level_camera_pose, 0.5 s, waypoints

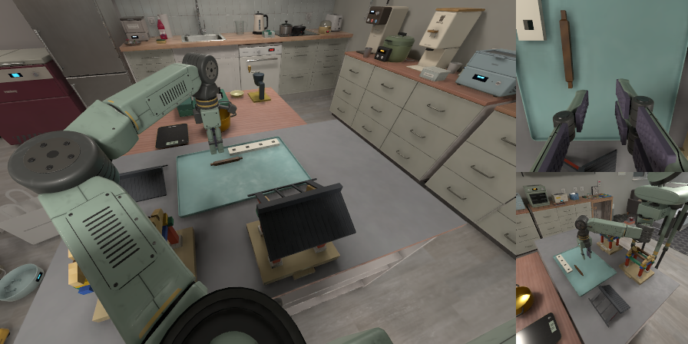R -149 389 533, 0 100 -1, 32 -1 -95, 30. Base. Camera 1337, 0 70 72, 100 0 0
R463597383500600499532499405030 B500500500

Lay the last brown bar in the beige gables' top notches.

R470615403500600500533500406030
